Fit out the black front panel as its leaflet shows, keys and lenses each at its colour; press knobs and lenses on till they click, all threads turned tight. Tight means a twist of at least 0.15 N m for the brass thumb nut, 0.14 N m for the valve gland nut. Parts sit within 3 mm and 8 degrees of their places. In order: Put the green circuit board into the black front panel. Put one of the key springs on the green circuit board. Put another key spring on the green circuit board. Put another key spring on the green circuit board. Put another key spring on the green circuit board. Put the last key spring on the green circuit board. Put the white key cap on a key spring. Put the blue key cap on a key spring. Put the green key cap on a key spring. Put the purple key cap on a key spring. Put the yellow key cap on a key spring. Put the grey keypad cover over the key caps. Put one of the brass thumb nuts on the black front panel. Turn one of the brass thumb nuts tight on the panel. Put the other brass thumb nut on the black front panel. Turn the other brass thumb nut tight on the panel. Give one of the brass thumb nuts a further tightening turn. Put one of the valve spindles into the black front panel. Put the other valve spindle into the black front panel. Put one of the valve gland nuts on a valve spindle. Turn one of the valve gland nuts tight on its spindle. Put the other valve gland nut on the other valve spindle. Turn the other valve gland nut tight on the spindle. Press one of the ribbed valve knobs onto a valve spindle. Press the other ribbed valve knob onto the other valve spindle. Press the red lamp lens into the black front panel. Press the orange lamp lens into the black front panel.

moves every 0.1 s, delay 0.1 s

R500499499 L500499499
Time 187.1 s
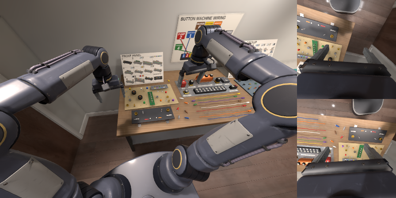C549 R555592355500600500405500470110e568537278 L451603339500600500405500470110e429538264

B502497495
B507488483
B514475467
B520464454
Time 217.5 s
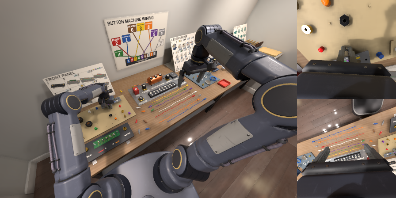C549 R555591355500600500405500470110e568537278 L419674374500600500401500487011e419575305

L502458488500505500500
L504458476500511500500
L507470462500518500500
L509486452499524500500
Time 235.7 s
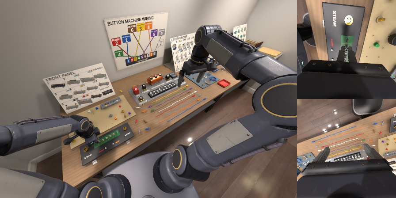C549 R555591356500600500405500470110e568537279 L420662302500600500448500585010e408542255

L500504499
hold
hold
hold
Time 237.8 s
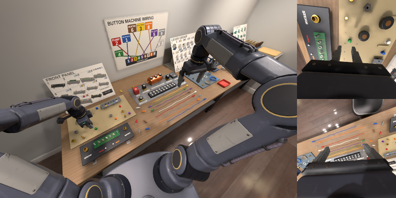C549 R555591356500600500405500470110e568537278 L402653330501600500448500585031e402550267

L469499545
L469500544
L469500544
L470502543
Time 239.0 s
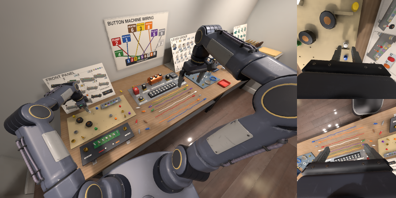C549 R555591355500600500405500470110e568537278 L377666365500600500448500585031e395579294

L501507498
L501516497
L501519497
L501515499
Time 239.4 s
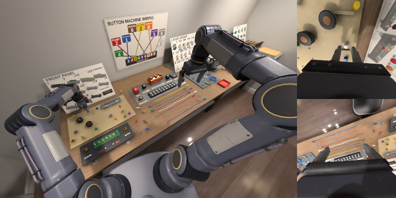C549 R555591355500600500405500470110e568537278 L377670365500600500448500585031e395581295

L500509499
L500503499
hold
L501499499500500500468
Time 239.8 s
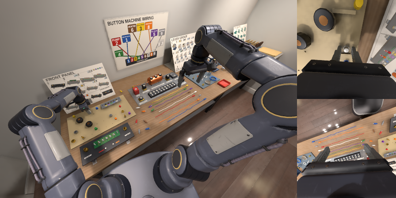C549 R555591355500600500405500470110e568537278 L378674365500600500448500585031e395582295

hold
hold
hold
hold
hold
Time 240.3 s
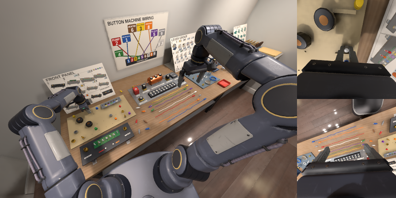C549 R555591355500600500405500470110e568537278 L378674365500600500448500585015e395582295

hold
hold
L500485499
L501470499
L506458495
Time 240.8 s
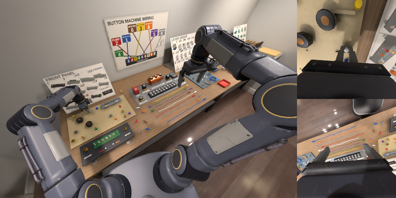C549 R555591355500600500405500470110e568537278 L378667365500600500448500585015e395579294

L512456490
L523463481
L533476473
L539488468
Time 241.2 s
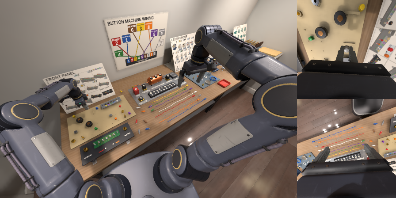C549 R555591355500600500405500470110e568537278 L387653358500600501448499585015e399565285

L541496467
L542499466
L541499467
L542500466
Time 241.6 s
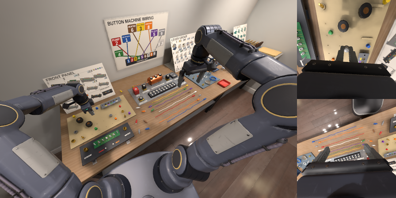C549 R555591355500600500405500470110e568537278 L405652344500600500448499585015e403553275

L542500466
L541499467
L540499467
L541500466
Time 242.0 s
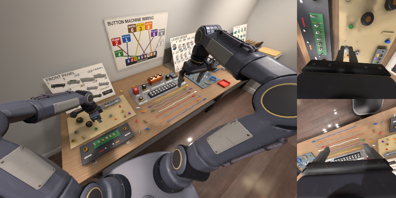C549 R555592355500600500405500470110e568537278 L422652329500600500448499585015e409546267

L541500467
L538504470
L535510472
L521517483
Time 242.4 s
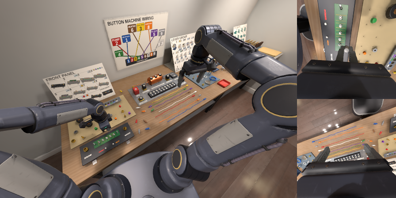C549 R555591356500600500405500470110e568537278 L439654316500600500448500585015e414542264

L508520492
L501514498
hold
L500500499
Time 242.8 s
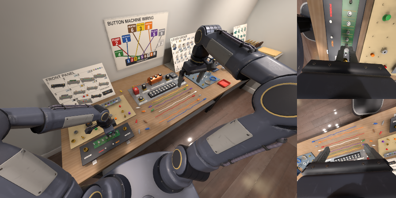C549 R555592356500600500405500470110e568537278 L441660314500600500448500585015e415544268

hold
hold
L500501499
L500504499
L500507499
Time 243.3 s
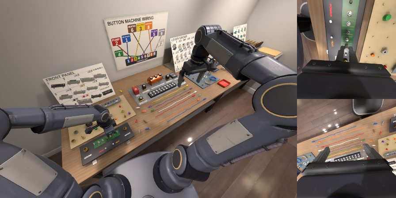C549 R555592356500600500405500470110e568537278 L441660314500600500448500585015e415544269

L500507499
L500504499
hold
hold
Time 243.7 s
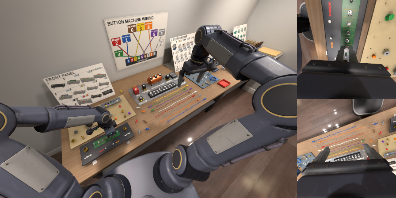C549 R555592356500600500405500470110e568537278 L441663314500600500448500585015e415545271

L500500499500500500510
hold
hold
hold
hold
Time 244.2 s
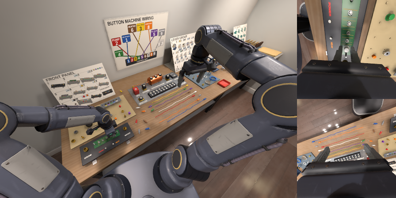C549 R555592356500600500405500470110e568537278 L441663314500600500448500585025e415545271

hold
L499485500
L495471504501500500506
L484473516
L473484529
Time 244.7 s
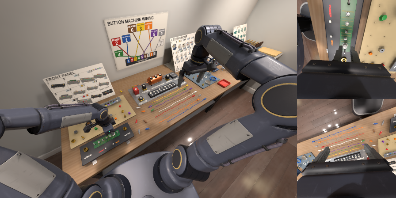C549 R555591356500600500405500470110e568537279 L438654318500600501448499585025e413543265

L467493538499500500500
L465498540
L464500539
L463500540
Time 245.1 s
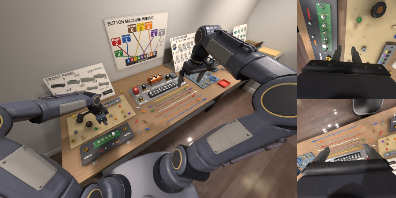C549 R555592356500600500405500470110e568537278 L423653335500600500448500585031e409548273

L464500540
L464500540
L464499540
L464499540
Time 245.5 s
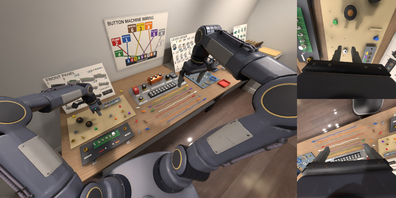C549 R555592355500600500405500470110e568537278 L408653353500600500448501585031e405558283

L464500540
L466503539
L470514534
L476525526
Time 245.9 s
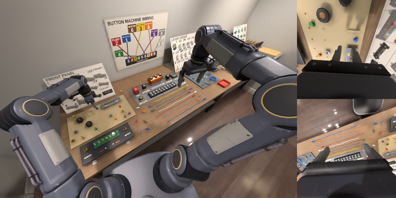C549 R555591355500600500405500470110e568537278 L393655369500600500448501585031e403573295

L487527515
L495525506
L499514501
hold
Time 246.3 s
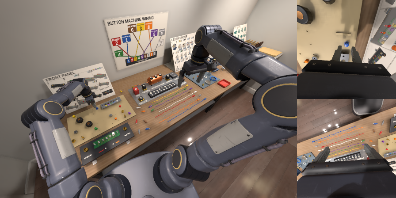C549 R555591355500600500405500470110e568537278 L390665373500600500448500585031e402581300

hold
L501500499
L501501499
L500508499
L500516499
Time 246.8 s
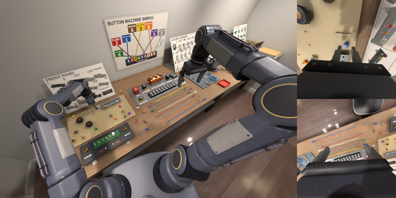C549 R555591355500600500405500470110e568537278 L390666374500600500448500585031e402582300

L500519499
L500516499
L500508499
hold
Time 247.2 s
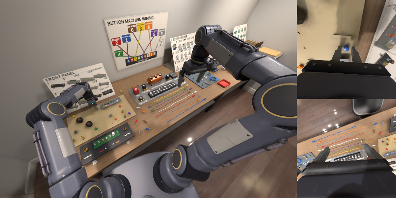C549 R555591355500600500405500470110e568537278 L390673374500600500448500585031e402585302

hold
L500499499500500500469
hold
hold
hold
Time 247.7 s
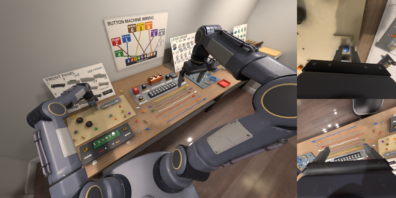C549 R555591355500600500405500470110e568537278 L390674374500600500448500585015e402585302

hold
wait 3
L500484499
L501467498
L506455491
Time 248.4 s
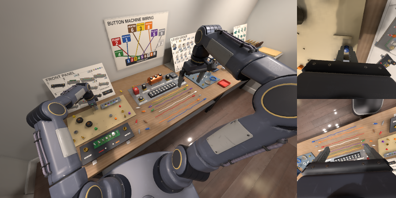C549 R555592355500600500405500470110e568537278 L390669373500600500448500585015e402581300

L513455482e500468480
L522465471
L528481461
L532491455
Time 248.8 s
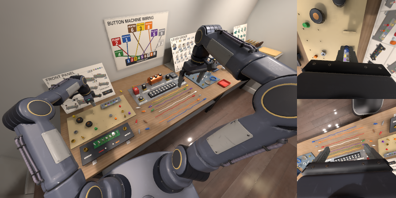C549 R555591355500600500405500470110e568537278 L397653365500600500448499585015e403565289

L534497453
L534500454
L534500454
L534499454
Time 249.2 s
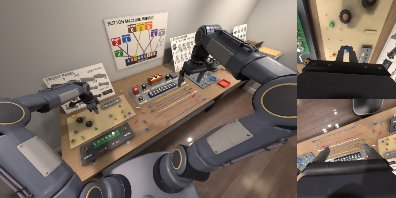C549 R555591355500600500405500470110e568537278 L411652345499600500448499585015e405552276

L535499453
L534500454
L534501454
L532503456
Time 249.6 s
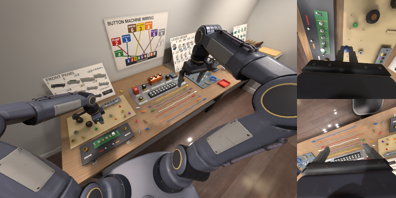C549 R555591355500600500405500470110e568537278 L425652326500600500448499585015e410544264

L530507459
L519516473
L508521489
L502515497
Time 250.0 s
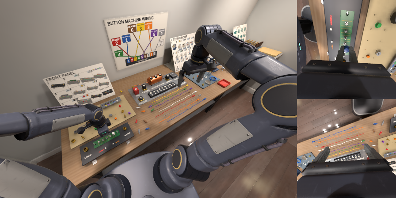C549 R555591356500600500405500470110e568537279 L435657312500600500448500585015e412543263

hold
L500500499
hold
hold
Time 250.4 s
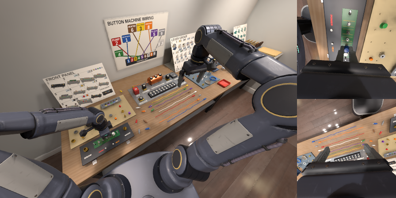C549 R555591356500600500405500470110e568537278 L436660311500600500448500585015e412543264

L500501500
L500504500
L499507499
L499507499
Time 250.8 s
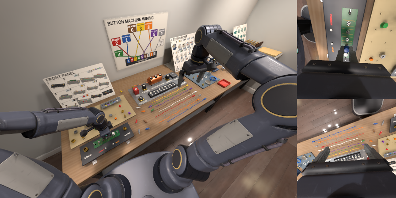C549 R555591356500600500405500470110e568537278 L436661312500600500448500585015e412544266

L500504499
hold
hold
hold
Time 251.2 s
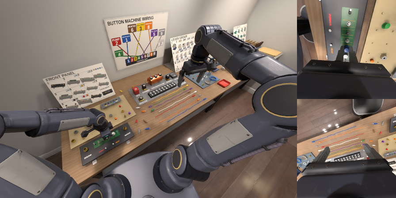C549 R555591356500600500405500470110e568537278 L436663311500600500448500585015e412544267

L500500499501500500510
hold
L500499499500500500500
hold
hold
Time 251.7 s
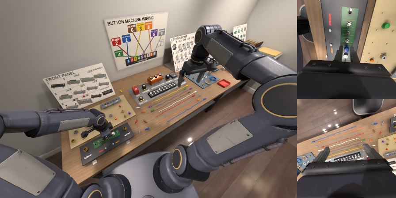C549 R555591356500600500405500470110e568537278 L436663311500600500448500585025e412544267

hold
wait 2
L499487499
L496475501500500500506
L483475507
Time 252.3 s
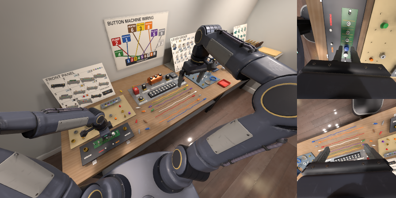C549 R555591356500600500405500470110e568537278 L435657312500600500448500585025e412542262

L469483515
L460491520
L457498521
L456502521
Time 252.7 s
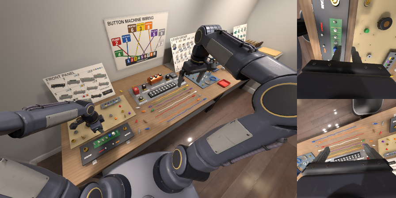C549 R555591356500600500405500470110e568537279 L420653320500600500448500585031e408544261

L458505520
L465515516
L475525512
L486527507
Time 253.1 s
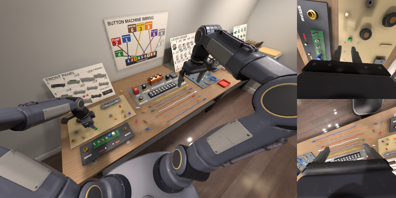C549 R555591356500600500405500470110e568537278 L405659327500600500448500585031e402550268

L494522502
L499511499
hold
hold
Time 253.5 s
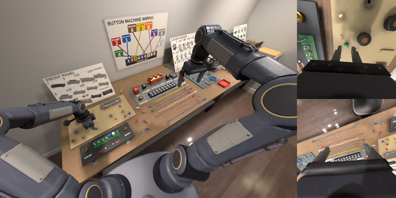C549 R555591355500600500405500470110e568537278 L403666328500600500448500585031e401553271

hold
hold
L500508500
L500517500
L500519499
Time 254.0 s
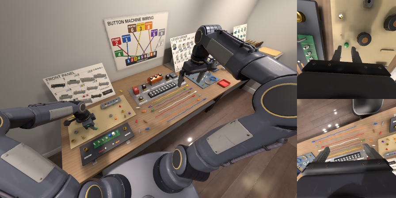C549 R555591356500600500405500470110e568537278 L403668328500600500448500585031e400554273

L500515499
L500509499
hold
hold
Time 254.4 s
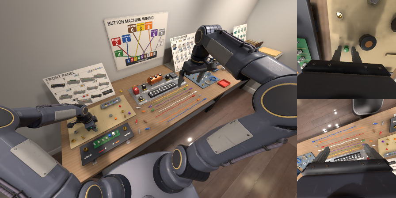C549 R555591355500600500405500470110e568537278 L403674328500600500448500585031e400556276

L500499499500500500469
hold
hold
hold
hold
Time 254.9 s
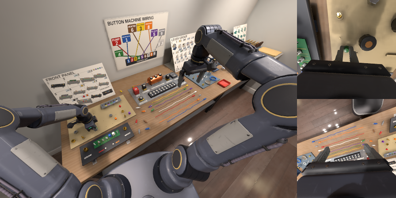C549 R555591355500600500405500470110e568537278 L403674328500600500448500585015e400556276

hold
hold
hold
L500486499
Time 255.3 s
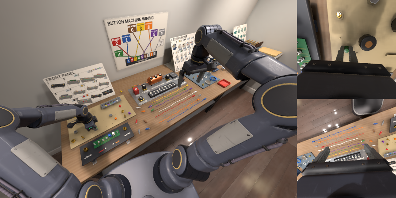C549 R555591355500600500405500470110e568537278 L403674328500600500448500585015e400556276

L501471499
L505460495
L512457491
L523464483
